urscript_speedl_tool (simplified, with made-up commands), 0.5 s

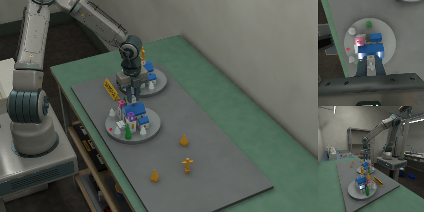R -100 1081 1459, 0 100 0, 89 0 45, 18. Base. Camera 2052, 0 61 79, 100 0 0

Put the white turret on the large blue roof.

speedl(in_tool([0.001, 0.001, 0.016, 0.00, 0.00, 0.02]), a=5)
rq_move(255)
set_base([0.000, 0.000, 0.000])
